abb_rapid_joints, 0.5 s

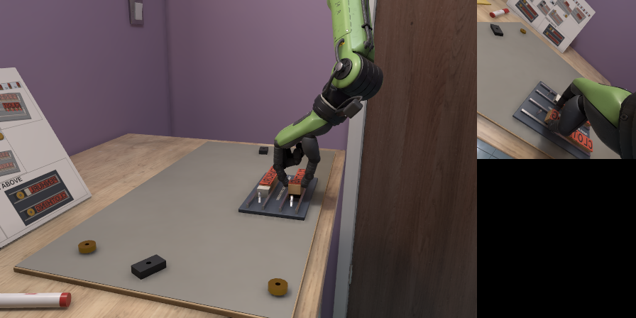R joints -62 59 107 -59 129, 104 -510 59, -7 2 -100, 17 -99 -3, 9, tips 16 29 124, 16 63 125, 7 44 63, -10 43 56. Torso joints 936. Base. Camera 796 -290 320, -86 -42 -29, -44 90 0
MoveAbsJ [-62.1,59.2,107.3,-59.5,129.2], vmax, fine, tool0;
g_MoveTo 9.3;
Set_thumb [15.9,29.2,123.8];
Set_index [16.0,62.5,125.2];
Set_middle [6.8,44.5,62.9];
Set_ring [-9.9,42.5,55.6];
Set_torso [936.5];
Set_base [0.0,0.0,0.0];

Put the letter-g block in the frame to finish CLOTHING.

MoveAbsJ [-60.7,57.3,105.6,-58.9,128.4], vmax, fine, tool0;
g_MoveTo 0.0;
Set_thumb [18.1,48.2,117.8];
Set_index [18.2,44.6,119.3];
Set_middle [6.8,44.6,62.9];
Set_ring [-9.8,42.6,55.6];
